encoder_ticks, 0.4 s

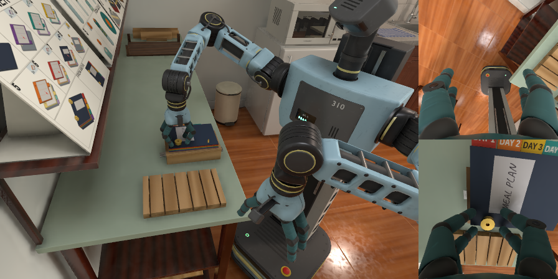R joints -26 116 21 116 -72 73 58, 411 -337 892, -1 0 -100, -91 41 1, 39, tips 19 -28 131, 19 28 131, -19 28 131, -19 -28 131. L joints 99 30 -82 87 -83 103 -32, 500 114 982, 0 0 -100, 0 -100 0, 112, tips 19 66 131, 19 -66 131, -19 -66 131, -19 66 131. Torso joints 602. Base. Camera 816 231 1449, -55 -56 -62, -74 67 6
1747,3365,2284,3368,1230,2883,2706,39,19,-28,131,19,28,131,-19,28,131,-19,-28,131,3170,2392,1119,3037,1102,3220,1684,112,19,66,131,19,-66,131,-19,-66,131,-19,66,131,602,0,0,2048

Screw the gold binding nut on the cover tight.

1707,3342,2340,3373,1205,2904,2045,39,19,-27,132,19,27,131,-19,28,131,-19,-28,131,3170,2392,1119,3037,1102,3220,1684,112,19,66,131,19,-66,131,-19,-66,131,-19,66,131,602,0,0,2048
